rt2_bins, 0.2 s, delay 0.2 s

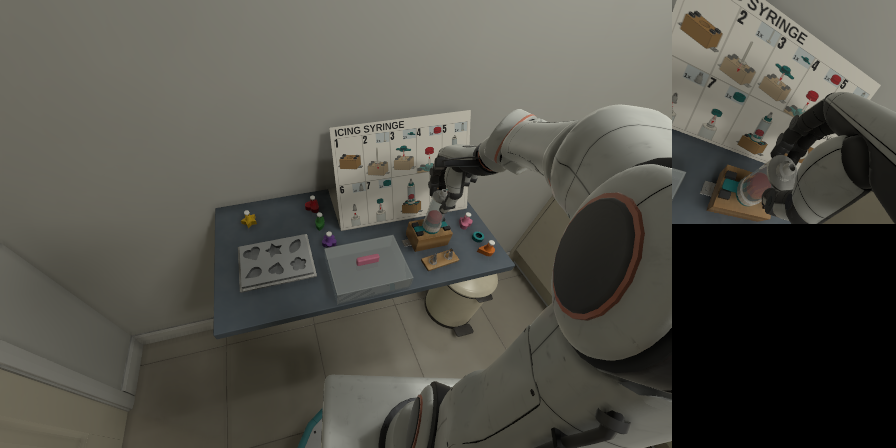R 580 -96 173, 0 1 -100, 100 5 0, 38, tips 22 34 176, 34 94 178, 9 94 178, -14 58 83, -30 58 75. Base. Head 2 50. Camera 19 159 719, 65 2 -76, 3 -100 0

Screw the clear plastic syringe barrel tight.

0 128 127 128 128 128 101 212 128 128 128 128 128 128 128 128 128 128 129 128 128 128 128 128 128 128 128 128
